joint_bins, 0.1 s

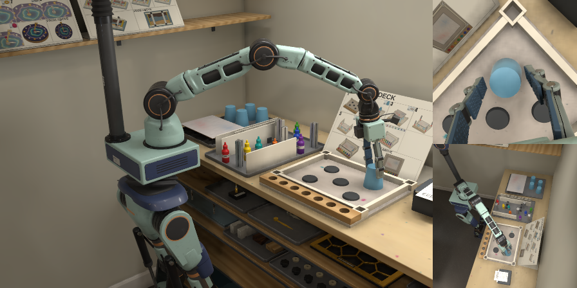R joints 38 62 -2 55 5 54 -13, 586 -441 941, 15 -8 -98, -48 -88 0, 70. Torso joints 428. Base. Camera -719 -1345 1647, 54 76 -37, 80 -59 -4

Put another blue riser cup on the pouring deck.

128 126 128 128 128 130 128 130 128 128 128 128
